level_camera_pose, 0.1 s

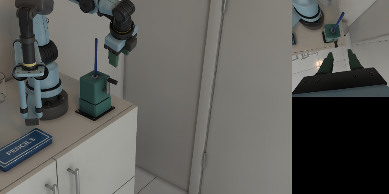R -53 652 1335, -7 87 48, 56 -37 74, 46. Camera 905, 2 51 86, 100 -4 0
R487663584493587548556463574046

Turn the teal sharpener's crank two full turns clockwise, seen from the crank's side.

done
